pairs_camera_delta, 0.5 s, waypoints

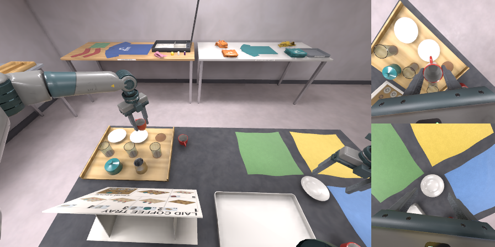R 597 234 558, 1 69 72, 75 48 -47, 100. L -238 8 731, 1 69 72, 66 -54 52, 56. Base. Camera 680, -1 -70 -72

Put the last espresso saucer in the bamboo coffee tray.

R: position x=+0 y=+0 z=+0 | L: position x=-181 y=-7 z=+37 rotation rx=-0.1 ry=-26.2 rz=-27.4 grip=-5
